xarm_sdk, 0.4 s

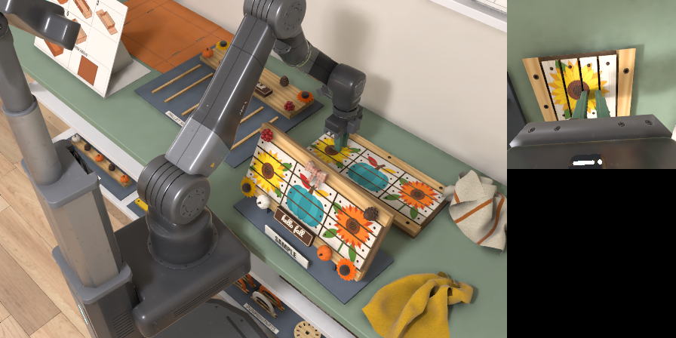R 608 36 40, 0 0 -100, 99 14 0, 14. Base. Camera -300 -776 1229, 40 55 -73, 79 -61 -2
arm.set_servo_cartesian([607.8, 35.7, 40.1, -179.9, 0.2, 98.1])
arm.set_gripper_position(107)
base.move(0.0, 0.0, 0.0)

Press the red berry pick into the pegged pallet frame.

arm.set_servo_cartesian([608.1, 42.1, 80.7, -180.2, 0.4, 98.1])
base.move(0.1, 0.0, 0.0)
